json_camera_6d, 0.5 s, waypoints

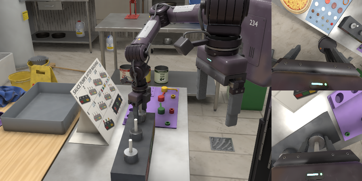R 19 108 1293, 2 90 44, 57 -37 74, 50. L 169 32 623, 2 90 44, -29 -41 86, 110. Base. Camera 1601, -2 -90 -44
{"right": {"position": [0.019, 0.108, 1.293], "rotation": [-0.823, -0.237, 0.516, 0.567, -0.370, 0.735], "gripper": 0.050}, "left": {"position": [0.169, 0.032, 0.623], "rotation": [-0.956, 0.147, -0.255, -0.294, -0.413, 0.862], "gripper": 0.110}, "base": [0.000, 0.000, 0.000]}

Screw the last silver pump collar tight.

{"right": {"position": [0.022, 0.106, 1.293], "rotation": [0.089, -0.439, 0.894, 0.996, 0.022, -0.089], "gripper": 0.040}, "left": {"position": [0.170, 0.032, 0.623], "rotation": [-0.956, 0.147, -0.255, -0.293, -0.414, 0.861], "gripper": 0.110}, "base": [0.000, 0.000, 0.000]}
